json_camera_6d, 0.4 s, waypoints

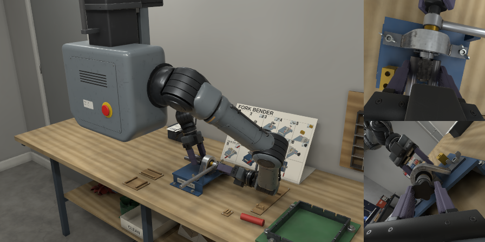R 178 207 1585, -75 -20 63, 53 39 76, 41. L 78 175 1667, 32 95 7, -66 27 -70, 59. Base. Camera 818, -3 -94 -34
{"right": {"position": [0.178, 0.207, 1.585], "rotation": [0.394, -0.900, 0.185, 0.527, 0.386, 0.757], "gripper": 0.041}, "left": {"position": [0.078, 0.175, 1.667], "rotation": [0.681, -0.173, -0.712, -0.661, 0.274, -0.699], "gripper": 0.059}, "base": [0.000, 0.000, 0.000]}

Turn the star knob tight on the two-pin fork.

{"right": {"position": [0.179, 0.206, 1.585], "rotation": [0.664, -0.201, 0.720, -0.022, 0.957, 0.288], "gripper": 0.032}, "left": {"position": [0.078, 0.173, 1.667], "rotation": [0.677, -0.173, -0.715, -0.664, 0.274, -0.695], "gripper": 0.047}, "base": [0.000, 0.000, 0.000]}
